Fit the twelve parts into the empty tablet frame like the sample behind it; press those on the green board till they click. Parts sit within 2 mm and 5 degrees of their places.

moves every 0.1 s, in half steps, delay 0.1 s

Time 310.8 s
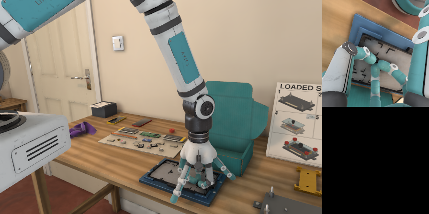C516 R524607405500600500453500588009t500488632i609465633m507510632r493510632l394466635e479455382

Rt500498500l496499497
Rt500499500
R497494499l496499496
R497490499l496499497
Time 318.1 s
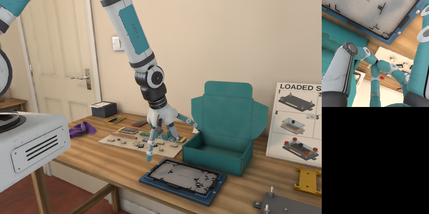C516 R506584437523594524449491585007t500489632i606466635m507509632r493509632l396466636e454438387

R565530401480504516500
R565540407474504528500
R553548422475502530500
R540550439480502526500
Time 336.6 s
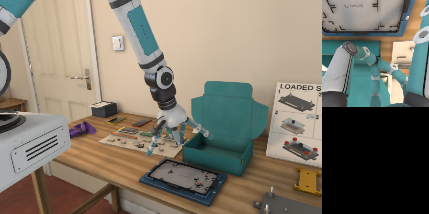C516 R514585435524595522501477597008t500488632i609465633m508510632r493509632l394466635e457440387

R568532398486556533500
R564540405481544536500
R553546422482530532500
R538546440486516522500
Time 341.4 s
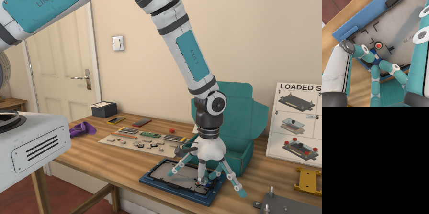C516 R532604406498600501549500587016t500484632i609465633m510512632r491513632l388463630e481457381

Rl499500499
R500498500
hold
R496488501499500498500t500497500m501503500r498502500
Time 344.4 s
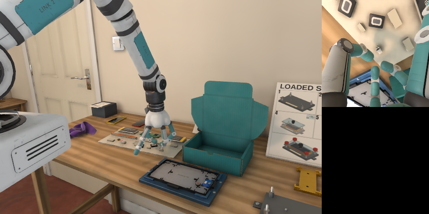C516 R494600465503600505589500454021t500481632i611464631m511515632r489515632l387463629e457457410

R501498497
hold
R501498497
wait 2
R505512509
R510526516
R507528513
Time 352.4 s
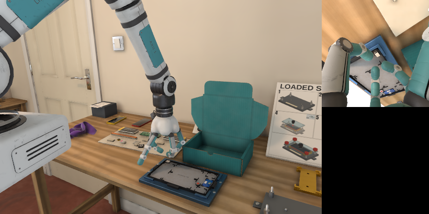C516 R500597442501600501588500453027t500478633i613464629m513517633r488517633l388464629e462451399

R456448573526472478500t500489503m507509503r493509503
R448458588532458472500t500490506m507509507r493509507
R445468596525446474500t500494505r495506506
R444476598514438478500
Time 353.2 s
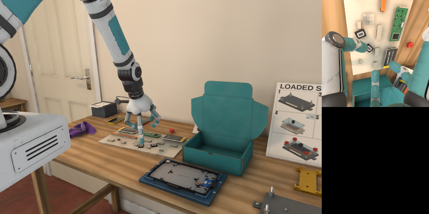C516 R478584483515594532593476527058t500464638i613464629m522530639r478530639l388464629e443444405

R445510602488430485500t500499501
R448516599484436491500
R458520585478450497500
R465520570473464503500
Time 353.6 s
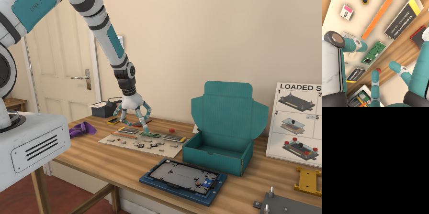C516 R466588505509596528565473571059t500463639i613464629m522530639r478530639l388464629e438454417

R469520562470472504500
R473526556474478505500
R476530551479484505500
R479530543482488504500
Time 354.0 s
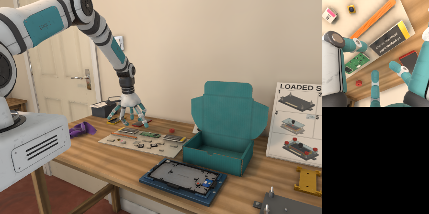C516 R459594518502600508550492587059t500463639i613464629m522530639r478530639l388464629e437473429

R485528531490494501500
R491522518496498501500
R496510506
hold
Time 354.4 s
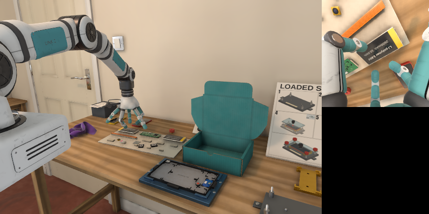C516 R456600524500600500546500589059t500463639i613464629m522530639r478530639l388464629e435491435

hold
R495512504
R487526507
R487528505
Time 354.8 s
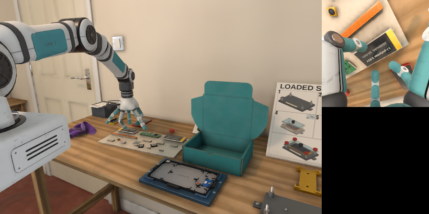C516 R455602525500600500546500589059t500463639i613464629m522530639r478530639l388464629e435493435

R494520502
R499512498
R501508497
hold
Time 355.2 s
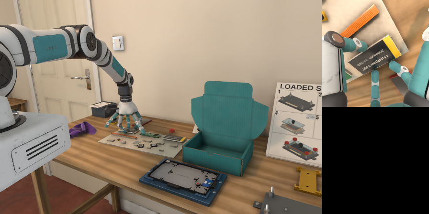C516 R453606526500600500546500589059t500463639i613464629m522530639r478530639l388464629e434498436

hold
hold
Rt500504495m498498496r502498496
Rt500505493m497497494r503497494
Rm497497494r503497494
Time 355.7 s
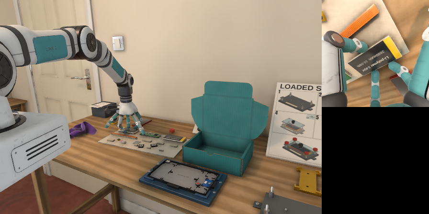C516 R453607526500600500546500589055t500465637i613464629m521529637r479529637l388464629e434498436

Rt500501500m500500501r500500501
Rt500499504i499500501m500499501r500499501l502500502
Rt500501502i497501503m499498499r501498499l505502505
Ri496501504l506502505
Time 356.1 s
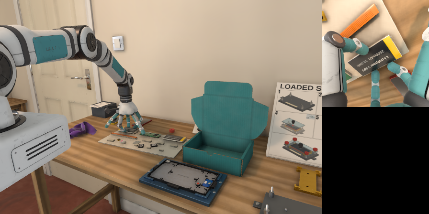C516 R453606526500600500546500589051t500467636i612464629m520527635r480527635l388464630e434498436

Rt500502499i495502504l506502505
Rt500503498i494502505l505501504
Ri494502505l506502504
Ri495501504m498497498r502498498
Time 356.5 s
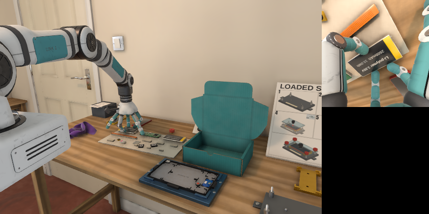C516 R453606526500600500546500589050t500467635i606466634m519526634r481526634l395466636e434498436

R501496497i494502504r502497498
R501490497i494502504l504501502
R504476492
R507462485
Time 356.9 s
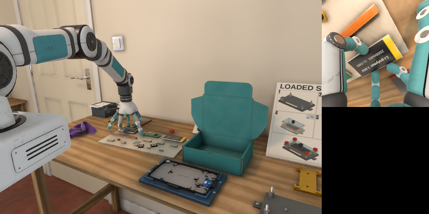C516 R453605526500600500546500589049t500466635i599468639m518526633r482526633l401468640e434498436

R514452474504500499500t500505497
R523448456508500499500
R527448444512500498500
R531458436518500496500
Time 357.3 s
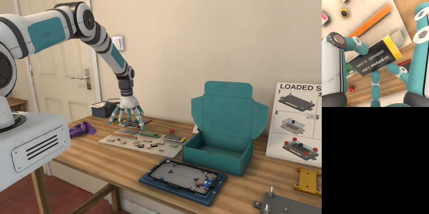C516 R457596519501600505546495589049t500466635i598468640m518526633r482526633l402468640e436482432

R533468431523500492500
R535470426525502491500
R541472413524502489500
R547476399524502489500
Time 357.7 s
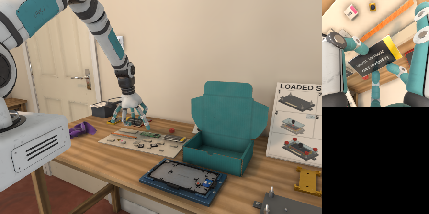C516 R465588505507597522546477586049t500466635i598468640m518526633r482526633l402468640e438460421

R552482390518504490500t500504497m500497499r500497499
R556486389507504491500
R556490389498504494500
R556494389494504496500
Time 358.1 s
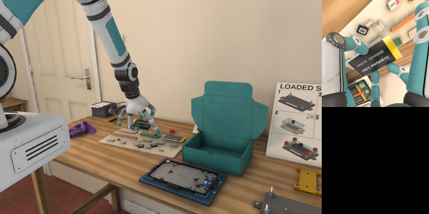C516 R477585482515594532545465582049t500466634i598468640m518526633r482525633l402468640e441446407

R556498389494504496500
R556500389494504496500
R556504389492504496500
R557510391490504497500
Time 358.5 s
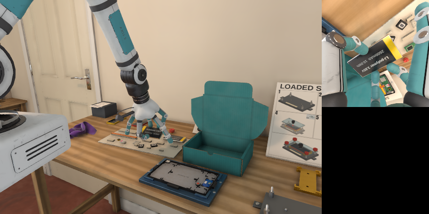C516 R489584457518594528547466582049t500466634i598468640m518525633r482525633l402468640e446439396

R557514391484504503500
R559518392477504512500
R559524392472504518500
R556532395472502523500
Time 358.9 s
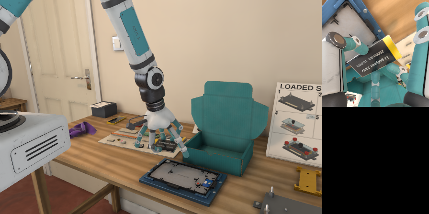C516 R501588434514598515550480584049t500466634i598468640m518525633r482525633l402468640e454439389

R550536408478502521500
R541538424484502514500
R528534446490500508500
R516528467
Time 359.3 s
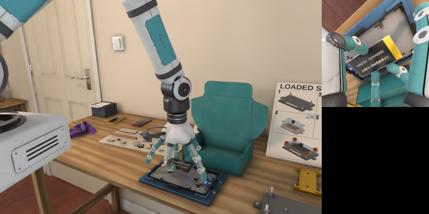C516 R511597415500600501553499585049t500466634i598468640m518525633r482525633l402468640e467445385

R507516483
hold
hold
hold
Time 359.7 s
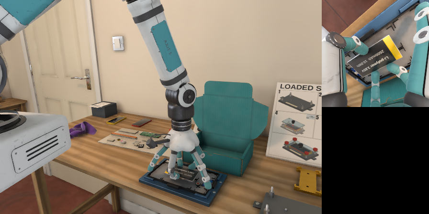C516 R513600411500600500552500585049t500466634i598468640m518525633r482525633l402468640e471448385

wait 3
R497498499
hold
hold
R492506503
R489514506500502500500
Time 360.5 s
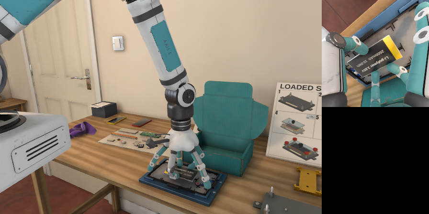C516 R512600412500600500552500585049t500466634i598468640m518525633r482525633l402468640e470448385

R491518503
R494516502
R496512499
R497506499502500499500
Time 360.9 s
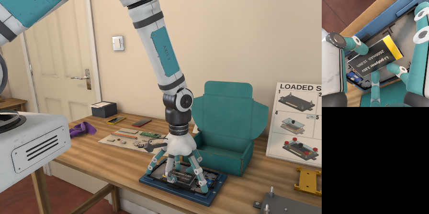C516 R511604413500600500553500585049t500466634i598468640m518525633r482525633l402468640e472450387

R499504498
hold
R499502498500500500500
hold
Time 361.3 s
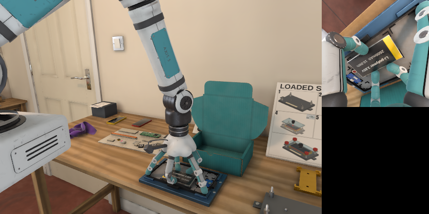C516 R511604413500600500553500585049t500466634i599468640m518525633r482525633l403468640e472451387

hold
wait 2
R499502498497500503500
R500502500492500507500
R500502500488500508500
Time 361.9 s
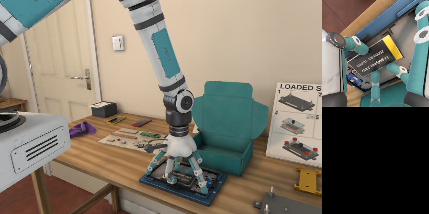C516 R511605413499600499553502585049t500466634i599468640m518525633r482525633l403468640e472452388

R499502498487498507500
R499502498
R499500498498500501500
R499500498
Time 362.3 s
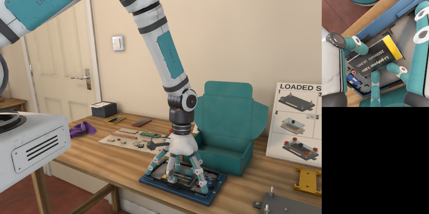C516 R511605413494599491552511585049t500466634i598468640m518525633r482525633l403468640e473454390

Rm501497499r499497499
hold
hold
R499498496
R499496496
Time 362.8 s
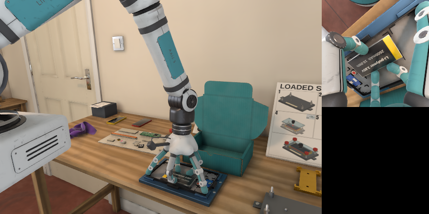C516 R511605413494599491552511584049t500466634i599468640m519525633r481525633l403468640e473454390

R499498496
R499500498
hold
hold
hold
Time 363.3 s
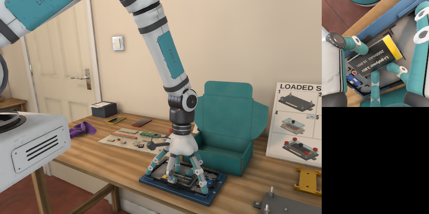C516 R511605413494599491552511584049t500466634i599468640m519525633r481525633l403468640e473454390

hold
hold
hold
hold
